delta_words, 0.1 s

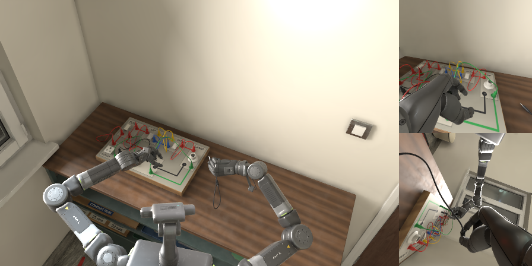R 75 1293 1015, -48 35 80, -87 -4 -50, 2, tips 13 33 125, 16 56 126, 7 45 63, -10 42 56, -22 41 51. L -164 1385 1094, 64 76 3, 5 0 -100, 18, tips 15 -23 124, 15 -70 125, 6 -43 74, -10 -40 66, -21 -39 60. Base. Camera 2364, 1 74 68, 100 -2 0

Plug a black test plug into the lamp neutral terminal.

R left 2 up 54 near 18 tipaway 6 ccw 1 tipleft 2 close 2t504515496i502487496m500501499r499501499l500501500 L right 5 down 1 near 7 close 1t500499499i500500500m500500501r500500500l500500500 B500500500
